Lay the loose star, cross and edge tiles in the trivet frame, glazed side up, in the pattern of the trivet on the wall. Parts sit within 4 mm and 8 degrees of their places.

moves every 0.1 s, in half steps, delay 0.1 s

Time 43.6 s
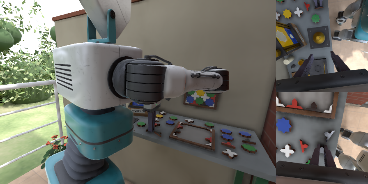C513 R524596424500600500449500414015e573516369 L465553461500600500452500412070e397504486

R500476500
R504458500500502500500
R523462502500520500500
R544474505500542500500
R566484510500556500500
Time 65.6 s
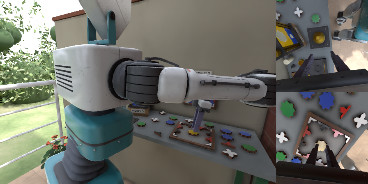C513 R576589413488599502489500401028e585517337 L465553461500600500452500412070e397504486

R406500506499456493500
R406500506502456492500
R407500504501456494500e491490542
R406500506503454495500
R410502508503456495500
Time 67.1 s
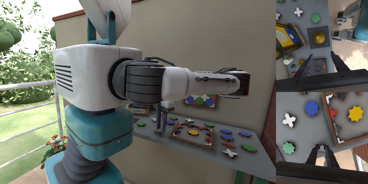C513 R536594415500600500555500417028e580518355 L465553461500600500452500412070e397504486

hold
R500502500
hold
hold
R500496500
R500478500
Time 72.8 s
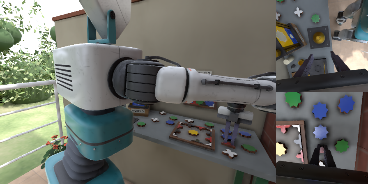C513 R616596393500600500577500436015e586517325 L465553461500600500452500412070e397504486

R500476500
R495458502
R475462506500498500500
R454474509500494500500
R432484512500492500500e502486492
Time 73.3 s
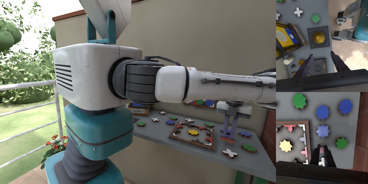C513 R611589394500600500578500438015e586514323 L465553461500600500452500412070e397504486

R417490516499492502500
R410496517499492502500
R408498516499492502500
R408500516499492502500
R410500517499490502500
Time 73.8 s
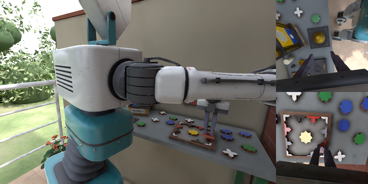C513 R587587399501600500583499444015e586513324 L465553461500600500452500412070e397505486

R410500517499490502500
R412502518501492503500
R429508515502494501500
R449512509500494500500
R473508505
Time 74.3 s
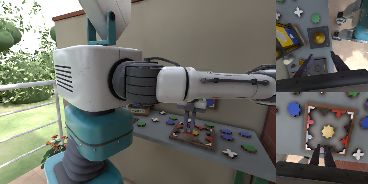C513 R567589402501600500587499450015e586514330 L465553461500600500452500412070e397505486

hold
hold
hold
hold
R501508498
R501518498
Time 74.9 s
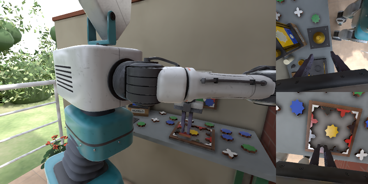C513 R566589403500600500587500450015e586514331 L465553461500600500452500412070e397505486

R501524498
R500526500500500500510
R500516500500500500508
R500506500
hold
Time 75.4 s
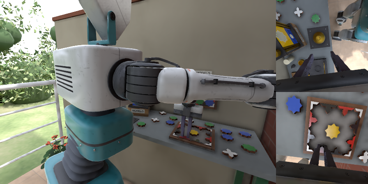C513 R566594402500600500587500450015e586517331 L465553461500600500452500412070e397505486

hold
hold
hold
hold
R500484500
R498470504500500500505
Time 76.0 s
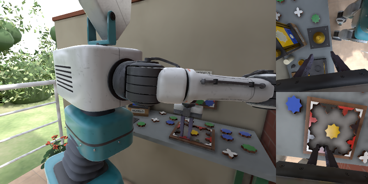C513 R566594402500600500587500450023e586517331 L465553461500600500452500412070e397505486

R485474522e499484526
R468488544e495490553
R452494568e488494581
R442494583e480502592
R438496588e473504598 Le502504501
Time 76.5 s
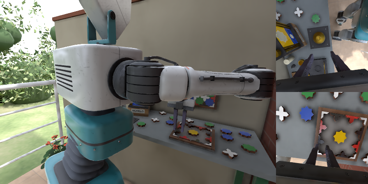C513 R556589416500600499587499450028e583514347 L465553461500600500452500412070e397504486

R437500590
R437500590
R439498591
R438500588
R440502584
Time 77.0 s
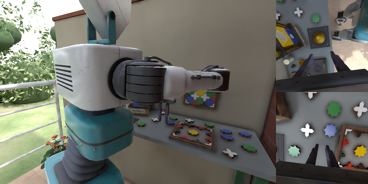C513 R539589441500600499587499450028e570515373 L465553461500600500452500412070e397505486

R451508570
R467516551
R485512526
R496504509502498501500
hold
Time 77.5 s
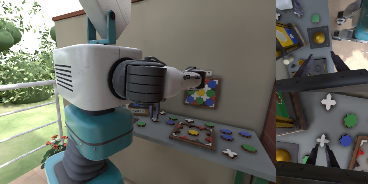C513 R531591452500600499587500451028e560517384 L465553461500600500452500412070e397505486

hold
R501522498
R499538497
R500530500
hold
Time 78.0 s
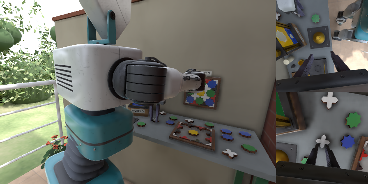C513 R531596452500600500587500451028e560520384 L465553461500600500452500412070e397505486

R498500499
R498498499500500500472
hold
R500500500
hold
hold
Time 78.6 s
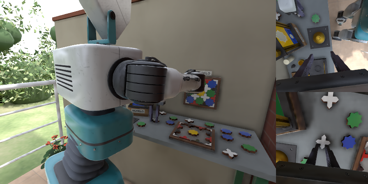C513 R531596452500600500587500451020e560520384 L465553461500600500452500412070e397505486

hold
R500496500
R500476500
R504458497
R517462479
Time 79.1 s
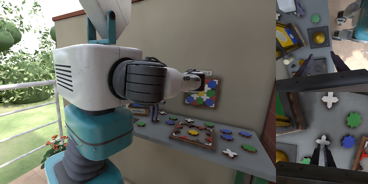C513 R531593452500600500587500451015e561517383 L465553461500600500452500412070e397505486

R534474456
R551484436
R561490423500500500500
R566496418
R566498417
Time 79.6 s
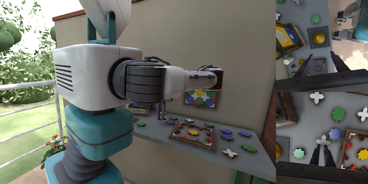C513 R543587437500600501587500451015e575514366 L465553461500600500452500412070e397505486

R565500416
R565502416
R565502416
R563502419
R551506436
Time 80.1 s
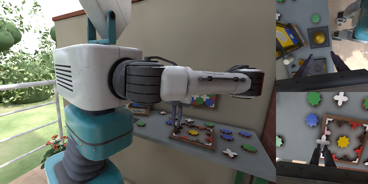C513 R559587416500600501587500451015e584514345 L465553461500600500452500412070e397505486

R537512456498502499500
R520510476
hold
hold
hold
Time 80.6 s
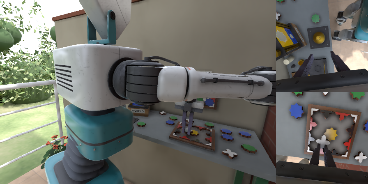C513 R568589405500600500587500450015e585515333 L465553461500600500452500412070e397505486

hold
R500506500500498500500
R500514500500496500500
R500522500
R500526500502500501510e499506502
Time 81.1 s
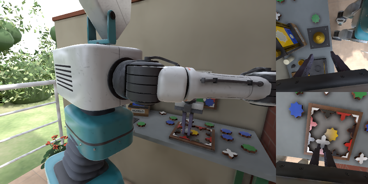C513 R568592405500600500588500452015e585516333 L465553461500600500452500412070e397505486

R500518500502500501508
R500506500500500500500
hold
hold
hold
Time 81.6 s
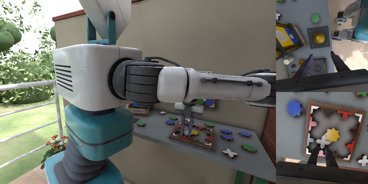C513 R567594405500600500588500452023e585516333 L465553461500600500452500412070e397505486

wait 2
R500484500
R500470504500500500540
R495474529504498497540
R490488557506498496540
R486494584509498495540
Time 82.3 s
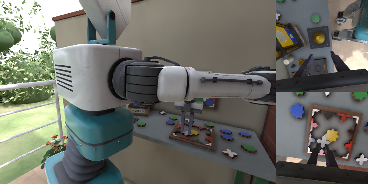C513 R567590410501600502588500452038e585514338 L465553461500600500452500412070e397505486

R484494603512498494522
R481496609512498494500
R481498609512498494500
R481498610512498494500
R481498610512498493500
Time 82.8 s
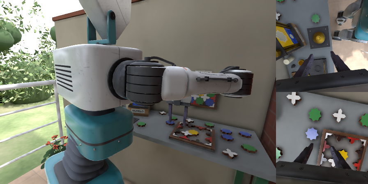C513 R563589435505599510589500454071e580515356 L465553461500600500452500412070e397505486

R482500611512496493500
R482500611513496495500
R483498609513498495500
R483498609512498493500
R481500610512498493500
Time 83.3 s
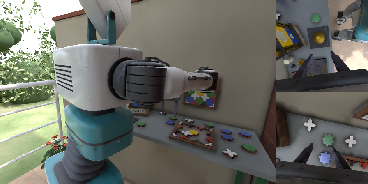C513 R558589465509598520590500456071e566517378 L465553461500600500452500412070e397505486

R481500609513498495500
R486506589512498494500
R492510563510498494500
R497508534
hold
